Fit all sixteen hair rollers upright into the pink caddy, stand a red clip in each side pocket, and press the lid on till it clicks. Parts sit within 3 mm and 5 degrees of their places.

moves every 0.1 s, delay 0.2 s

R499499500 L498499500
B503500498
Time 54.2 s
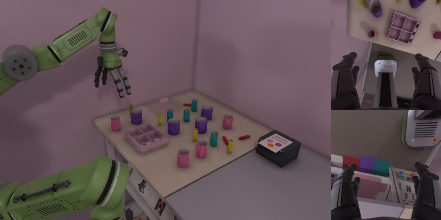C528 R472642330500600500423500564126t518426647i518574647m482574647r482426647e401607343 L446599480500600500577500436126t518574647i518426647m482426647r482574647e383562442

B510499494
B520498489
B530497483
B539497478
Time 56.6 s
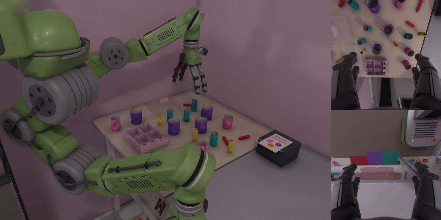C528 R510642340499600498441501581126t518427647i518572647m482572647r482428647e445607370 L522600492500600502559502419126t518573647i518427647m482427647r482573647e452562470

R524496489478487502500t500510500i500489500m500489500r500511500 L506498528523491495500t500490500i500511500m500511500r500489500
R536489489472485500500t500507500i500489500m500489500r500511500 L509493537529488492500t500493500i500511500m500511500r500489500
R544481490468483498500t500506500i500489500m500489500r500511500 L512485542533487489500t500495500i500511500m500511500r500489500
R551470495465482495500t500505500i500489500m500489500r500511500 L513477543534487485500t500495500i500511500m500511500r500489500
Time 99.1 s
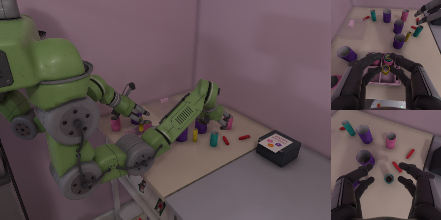C528 R551636476531577556587501451058t518464646i518537647m482537647r482463646e476616396 L475630473560567544559500419015t518515647i518484647m482484647r482516647e370625453

Lm500505498
hold
R499499499 Lr500495499
hold
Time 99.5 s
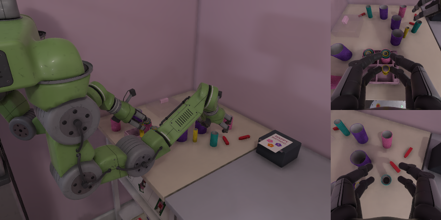C528 R552638476532577555587500450058t518464646i518537647m482537647r482463646e475616396 L475633472561567543558500418015t518515647i518484647m482484647r482516647e369625453

hold
R499506499t500501500i500498500m500498500r500502500e500499500 L499509500e499506500
R499513499 L499519500
R499518499t500505500i500492499m500492499r500508499 L499525500r500494498
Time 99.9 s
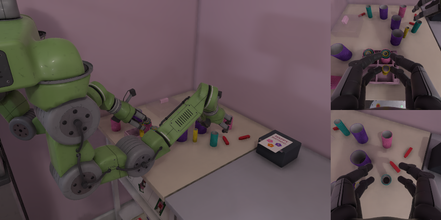C528 R552638476532577555587500450057t518464646i518537647m482537647r482463646e475616396 L475633472561567543558500418015t518515647i518484647m482484646r482517647e369626453

R500517500t500503500i500497500m500497500r500503500 L500524499m500504499
R499513500t500504500i500494499m500494499r500506499 L499518499
R499507499t500501500i500501500m500501500r500499500 L499510499
R499502499
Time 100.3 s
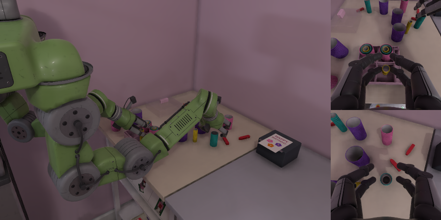C528 R552645476532577555587500450048t518467646i518532646m482532646r482468646e474619395 L475644472560567543558500419015t518515647i518484647m482484647r482516647e366628453

Rr500498501 Lr500494498
hold
hold
L500500500
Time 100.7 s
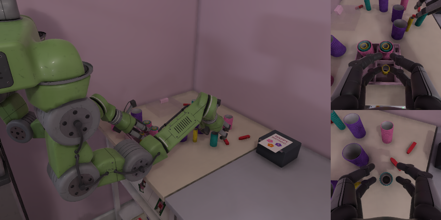C528 R551646475532577555587500450048t518468646i518532646m482532646r482467647e473619395 L475645472561567543558500418015t518515647i518484647m482484647r482516647e365628453

Rt500502500i500498500m500498500r500503500 Lt500502500i500498500m500503499r500496498
Rt500508501i500492501m500492501r500508500 Lt500508500i500492500m500496499r500503498
Rt500502500i500499500m500499500r500502499 Lt500513500i500487500m500489499r500510498
Rt500504499i500493499m500493499r500507498 Lt500516500i500483500m500481499r500519499
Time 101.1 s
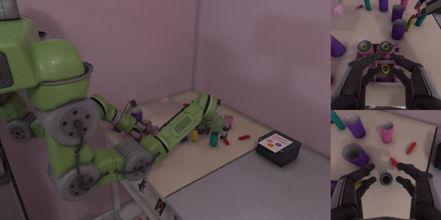C528 R551646475532577555587500450044t518471646i518530646m482530646r482470647e473619395 L475645472560567543558500418020t518518647i518482647m482483646r482516646e365629453

Rt500503500i500498500m500498500r500502500 Lt500517499i500482500m500479500r500522501
Rt500504500i500496500m500496500r500504500 Lt500516500i500483500m500481501r500520502
Rt500504501i500496501m500496501r500503501 Lt500511500r500513501
Rt500503500i500496500m500496500r500504500 Lt500506500
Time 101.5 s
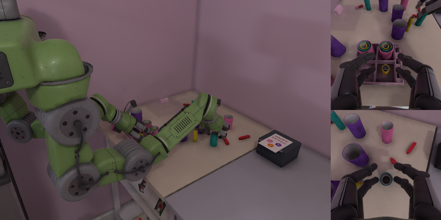C528 R551646475532577555587500450034t518476646i518526646m482526646r482474646e473619395 L475645472560567543558500418061t518539647i518462647m482462646r482538646e365629453

Rt500504499i500494499m500494499r500505499
Rt500501500i500498500m500498500r500501500
R499498500r500501500 L499498500
R499492500r500501501 L500489502e505501498
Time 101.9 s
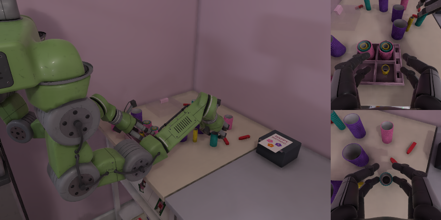C528 R551646475532577555587500450025t518479646i518521646m482522647r482477646e473619395 L475645472560567543558500418072t518545647i518456647m482456647r482544646e365629453

R498483499 L502479506500502500500e511505495
R492472499r500502500 L509473520499505501500
R484464499r500503500 L516473535499508501500
R473464499m500498499 L522480546499510502500
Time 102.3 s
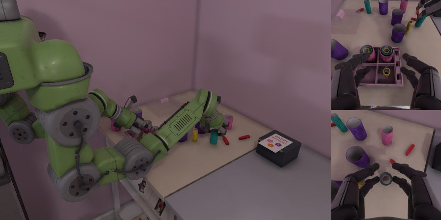C528 R550640475532577555586500450027t518479647i518521647m482523647r482477647e474618395 L477638476562567541555500417073t518545647i518456647m482456647r482545646e369630451

R464471498500500500500 L526490550499512502500
R457480498500501500500m500497499r500503499 L531496550500513501500
R454486499 L533498548500513501500
R452492499 L537499545500513502500
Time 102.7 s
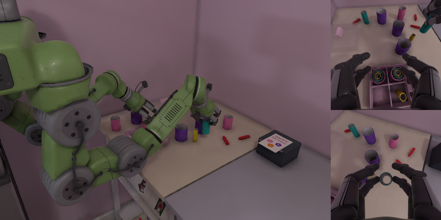C528 R537628475533576556586500449027t518479647i518521647m482523647r482478647e467615393 L488633495565570529541500409073t518545647i518456647m482456647r482545646e386628451

R451496498 L539499543499513502500
R451499498500500501500r500503499 L543499540499513501500
R450500498500501501500m500496500 L545499536500513501500
R450500498 L549500531500513502500
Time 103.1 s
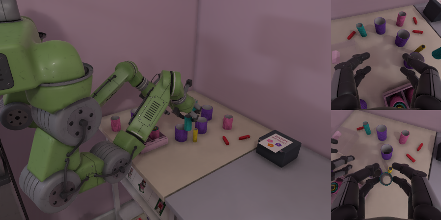C528 R518625475534576555586500449027t518479647i518521647m482523647r482478647e456617387 L505633513567572516523500403073t518545647i518456647m482456647r482545646e406623465

R450500497m500496499r500503499 L551499528500513502500
R451500498 L553499523500513502500
R451501498499500501500 L555500520501513501500
R451501498m500496499 L556500516501513501500
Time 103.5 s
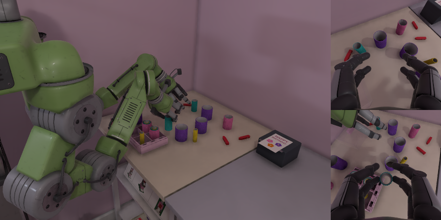C528 R498625474534576555585500448027t518479647i518521647m482522647r482478647e448618380 L525633525567575502504499400073t518545647i518456647m482456647r482545646e426613480

R453501497r500503498 L556501512501512501500
R461501498500501500500 L549504507501510501500
R471501498 L539509503501507501500
R482502499 L522511500501504500500
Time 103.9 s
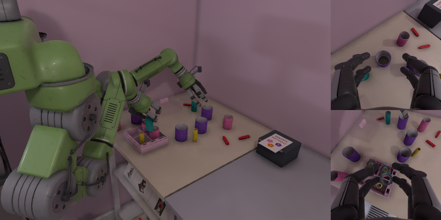C528 R480625473535576555585500447027t518479647i518521647m482522647r482478646e444618375 L548634531564576491486499401073t518545647i518456647m482456647r482545646e445595492

R491503499r500504500 L509509498
Rm500496499 L501507497
hold
hold
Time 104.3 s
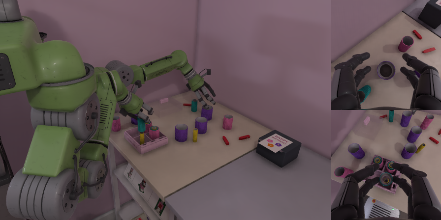C528 R475626473535576554584500446027t518479647i518521647m482522647r482478646e444618374 L554637532564576489483500402073t518545647i518456647m482456647r482545646e450590495

Rm500495498
hold
hold
R499500499r500505499
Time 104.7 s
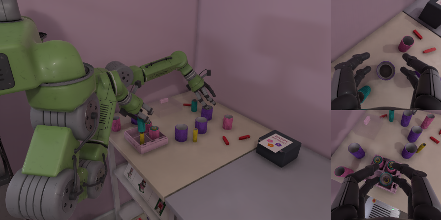C528 R475626473535576554584500447027t518479647i518521647m482522646r482478647e444618374 L554638531564576489483500401073t518545647i518456647m482456647r482545646e450591494

Rm500496499 L498499498
Re502524517 Le502503500
hold
hold
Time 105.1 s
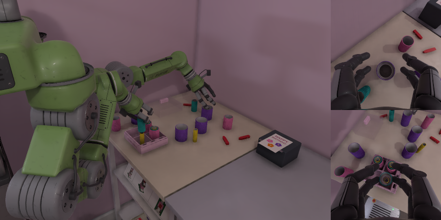C528 R475627473535576554585500447027t518479647i518521647m482522646r482478647e444621375 L553638531564576489483500401073t518545647i518456647m482456647r482545646e450591494

hold
hold
R499508499 L499502499
R500519499r500506498 L499507499
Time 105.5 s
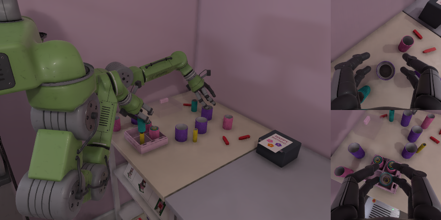C528 R475627473535576554585500447027t518479647i518521647m482522646r482478647e444624378 L553638531564576489483500401073t518545647i518456647m482456647r482545646e450591494

R500528499 L499514499
R500531499 L499516500
R499530499 L499514499
R499527499m500495499r500505499 L499510499
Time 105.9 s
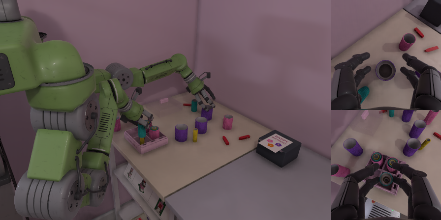C528 R475637473535577554584500446027t518479647i518521647m482522646r482478646e444628374 L553643531564576489483500401073t518545647i518456647m482456647r482545646e450593494

R499518499 L499506499
R499510499
hold
L499499499
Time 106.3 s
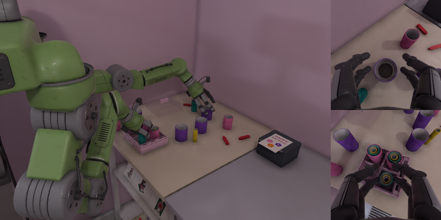C528 R475645473535576554584500446027t518479647i518521647m482522647r482478646e443630370 L553646531564576489483500401073t518545647i518456647m482456647r482545646e450594494

Rm500494499
hold
Rt500497500i500503500m500497499r500502499 Lt500497500i500502500m500503500r500497500
Rt500491500i500509500m500503500r500495500 Lt500492500i500508500m500508500r500491500
Rt500491500i500509500m500506500r500492500 Lt500499500i500501500m500501500r500498500
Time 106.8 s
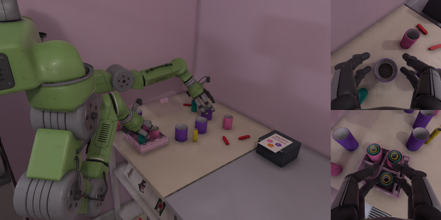C528 R475645473535576554585500447028t518478647i518522647m482522647r482478646e443630370 L554646531564576489483500401072t518544647i518456647m482456647r482544646e450594494

Rm500507500r500492500 Lt500495499i500508499m500507499r500492499
Rm500506500r500494500 Lt500498500i500502500m500502500r500498500
Lt500495500i500505500m500505500r500495500
Lt500495500i500504500m500504500r500497500
